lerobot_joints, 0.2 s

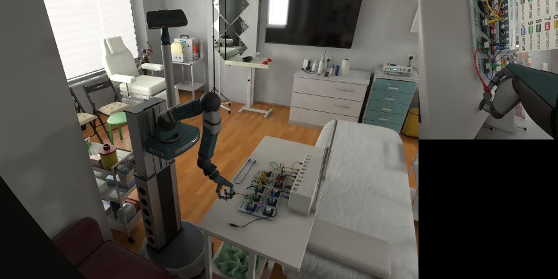R joints 1 54 141 -63 -49, 456 -25 918, 33 -46 -82, 81 59 0, 1, tips 18 35 106, 19 58 107, 7 44 65. Torso joints 796. Base. Camera 1026 -962 1915, -51 71 -49, 82 57 -3
{"j1.pos": 1.3, "j2.pos": 53.5, "j3.pos": 140.9, "j4.pos": -63.3, "j5.pos": -49.4, "grip.pos": 1, "thumb_x.pos": 18.2, "thumb_y.pos": 35.5, "thumb_z.pos": 106.0, "index_x.pos": 18.7, "index_y.pos": 58.2, "index_z.pos": 107.4, "middle_x.pos": 6.6, "middle_y.pos": 44.4, "middle_z.pos": 65.0, "t1.pos": 795.5, "forward.pos": 0.0, "left.pos": 0.0, "turn_left.pos": 0.0}

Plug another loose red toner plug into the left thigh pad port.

{"j1.pos": -0.4, "j2.pos": 45.0, "j3.pos": 143.3, "j4.pos": -57.9, "j5.pos": -50.6, "grip.pos": 0, "thumb_x.pos": 19.0, "thumb_y.pos": 41.1, "thumb_z.pos": 102.9, "index_x.pos": 19.4, "index_y.pos": 53.6, "index_z.pos": 105.5, "middle_x.pos": 6.6, "middle_y.pos": 44.4, "middle_z.pos": 63.0, "t1.pos": 795.5, "forward.pos": 0.0, "left.pos": 0.0, "turn_left.pos": 0.0}
